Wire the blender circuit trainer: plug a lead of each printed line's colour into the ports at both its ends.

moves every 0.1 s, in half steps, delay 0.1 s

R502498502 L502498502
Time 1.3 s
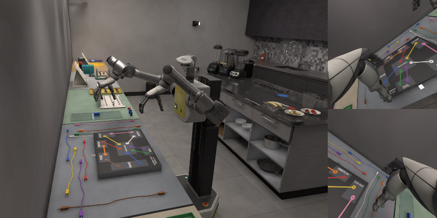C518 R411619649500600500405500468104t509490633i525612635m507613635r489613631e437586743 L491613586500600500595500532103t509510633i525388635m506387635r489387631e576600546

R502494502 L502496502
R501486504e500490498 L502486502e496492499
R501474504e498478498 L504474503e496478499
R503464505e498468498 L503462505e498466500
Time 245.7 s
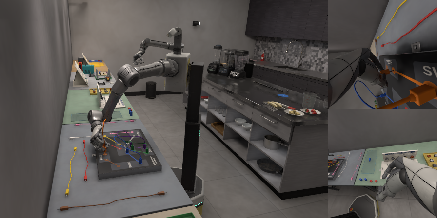C518 R449588848531573439406531489014t516529622i518572624m507547581r489544571e545550891 L427671570573562471538499593000t518461622i519439623m507452568r489453560e457568603

L502504498t504467482
L502506500t504467482
L502506502t504467482
L502506502t504467482
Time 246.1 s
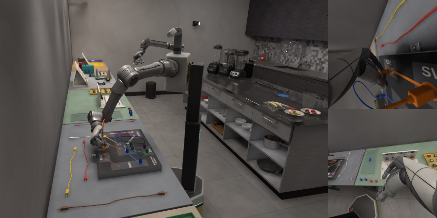C518 R449588848531573439406531489014t516529622i518572624m507547581r489543571e546550891 L428672569573562471538499593000t518461622i519439623m507452568r489453560e457569603

L502504500t504467482
Lt504467482
Lt504467482
Lt504467482
Lt504467482
L502504500t504467482
L504510499t504467482
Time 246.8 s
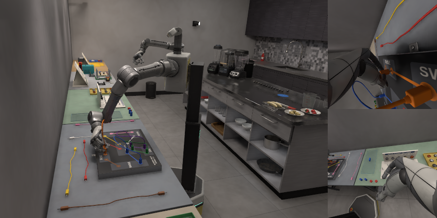C518 R449588848531573439406531489014t516529622i518572624m507547581r489544571e545550891 L427673570573562471538499593000t518461622i519439623m507452568r489453560e456570604

L509516497t504467482
L509518497t504467482
L508520499t504467483
L509520497t504467483
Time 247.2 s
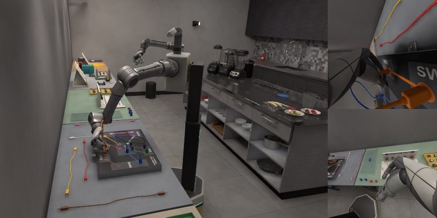C518 R449588849531573439406531489014t516529622i518572624m507547581r489544571e545550891 L428675569573562471538499593000t518461621i519439623m507452568r489453560e456572604

L511520498t504468483
Lt504467483
Lt504468483
Lt504468484
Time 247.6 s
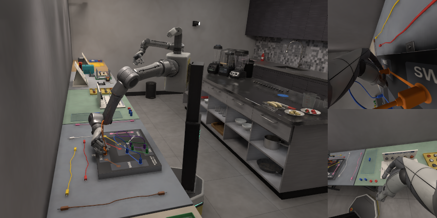C518 R449588849531573439406531489014t516529622i518572624m507547581r489544571e545550891 L428676569572562471538499593000t518461621i519439622m507452568r489453560e456572604

Lt504468484
L509516497t504468484
L506508499t504468484
L504502499t504468484
L502498498t504468484
Lt504468483
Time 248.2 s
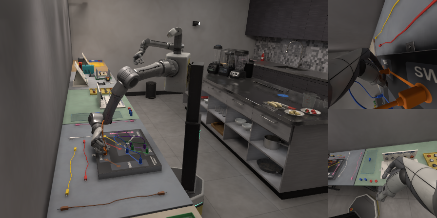C518 R449588849531573439406531489014t516529622i518572624m507547581r489544571e545550891 L428675569573562471538499593000t518461621i519439622m507452568r489453560e456572604

L504500499t504468483
L504504499t504468483
Lt504468483
Lt504468483
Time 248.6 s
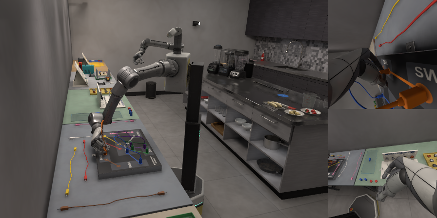C518 R449588848531573439406531489014t516529622i518572624m507547581r489544571e546550891 L428675569573562471538499593000t518461621i519439622m507452568r489453560e456572604

Lt504468483
Lt504468483
L502500498t504468483
Lt504468483
Lt504468483
Lt504467483
L502498500t504467483
Lt504468483
L502500498t504468482
Lt504468482
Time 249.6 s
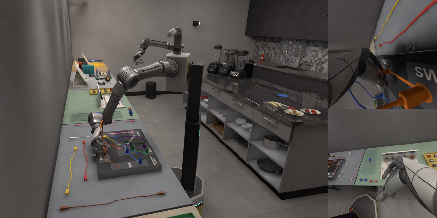C518 R449588848531573439406531489014t516529622i518572624m507547581r489544571e546550891 L428675569573562471538499593000t518461622i519439623m507452568r489453560e456572604

Lt504468483
L502502498t503473487i506525483m500500501r500501501
L504504499t500491495i502508494m500501506r500502505
Lt498508500i499491500r500503508
L504504499t498513501i498486501m500501506r500501506
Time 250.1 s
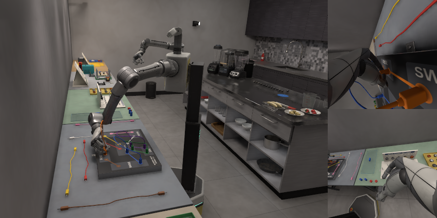C518 R449588849531573439406531489014t516529622i518572624m507547581r489544571e546550891 L428676569573562471538499593001t518462620i519437622m507453573r489456565e456572604

Lt497514502i497484502m499500507r500501506
Lt498509501i498491501r500500504
Lt500503500i500498500m500500504
Lt500499500
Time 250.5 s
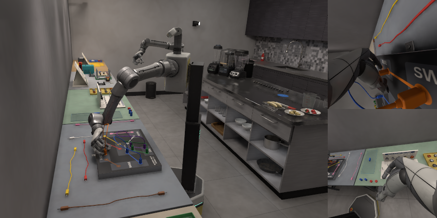C518 R449588848531573439406531489014t516529622i518572624m507547581r489544571e545550891 L428676569573562471538499593021t515475622i517423623m506453579r489456570e456572604

Lm500500501r500500501
L502500500
hold
hold
L491486504
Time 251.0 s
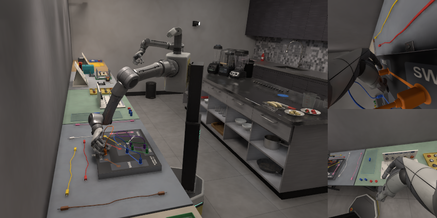C518 R449588848531573439406531489014t516529622i518572624m507547581r489544571e546550891 L428676569573562471538499593019t516474622i517424623m507453580r489456572e456572604

L476468510
L463440516
L456412518
L463388516
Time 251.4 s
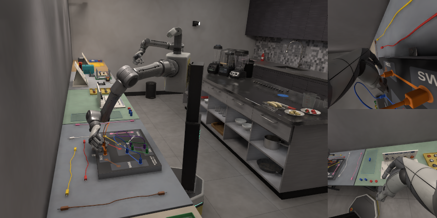C518 R449588848531573439406531489014t516529622i518572624m507547581r489544571e546550891 L423670571573562471538499593019t516474622i517424623m506453580r489456572e456569604

L473372513e520432491
L486364510502502502500e529430487
L490364508503504505500
L484370521509510518500
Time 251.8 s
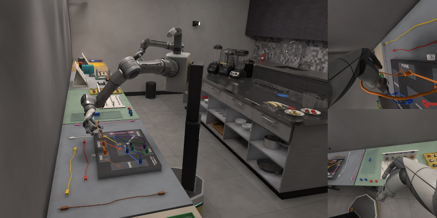C518 R449588848531573439406531489014t516529622i518572624m507547581r489544571e546550891 L416645574572564471539499592019t516474622i517424623m506453580r489456572e461555602

L470384543516520533500
L454416563523528543500
L439452580530530548500
L434486586534532547500
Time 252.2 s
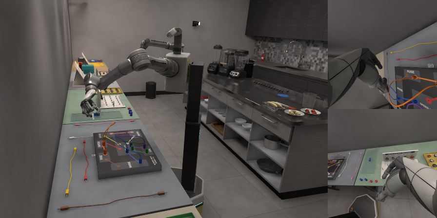C518 R449588848531573439406531489014t516529622i518572624m507547581r489544571e545550891 L409622582552580470551499586018t516473622i517424623m506453580r489456572e475544596

L432502581537532545500
L436512576540532546500
L438518572545532545500
L441520571547532541500
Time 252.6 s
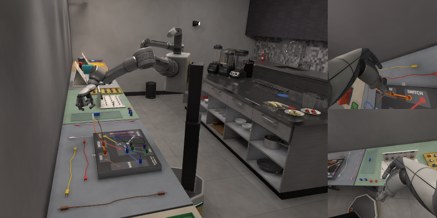C518 R449588848531573439406531489014t516529622i518572624m507547581r489544571e545550891 L391622602512598488572499569018t516473622i517424623m506453580r489456572e484542594

L438522572548534539500
L436524576550534536500
L431524579553534532500
L427522578552532528500e451524512
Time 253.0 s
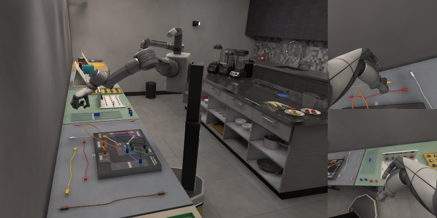C518 R449588848531573439406531489014t516529622i518572624m507547581r489544571e545550891 L378626617490598517585500552018t516473622i517424623m506453580r489456572e484544593

L427520576549528523500
L439516568542524518500
L459514549530518512500
L477506528519510507500
